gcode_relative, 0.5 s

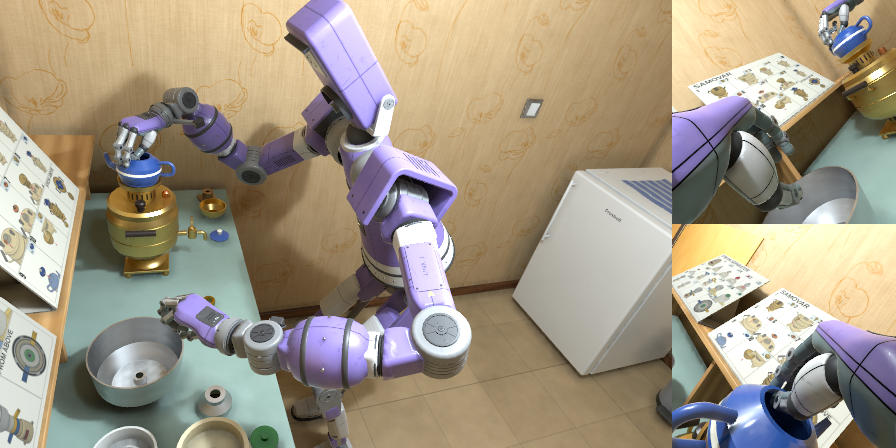R 596 -176 337, 42 39 -82, 60 56 57, 0, tips 15 39 124, 24 54 125, 7 54 125, -10 42 56. L 509 233 202, 46 -45 -77, -54 54 -64, 34, tips 15 -23 124, 24 -71 125, 6 -71 125, -10 -40 66. Base. Camera 527 893 909, -35 -75 -56, -93 32 16

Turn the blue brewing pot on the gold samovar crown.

T1 G91 G1 X6.2 Y-9.7 Z1.2 A0.2 B0.1 C-19.2 S0.0
T1 M100 (thumb) 0.7 5.5 -3.5
T1 M100 (index) -0.6 -3.0 -1.2
T1 M100 (middle) -0.6 -1.3 -1.1
T1 M100 (ring) 0.0 1.0 0.2
T2 G91 G1 X0.0 Y0.0 Z0.0 A0.0 B0.0 C0.0 S33.5
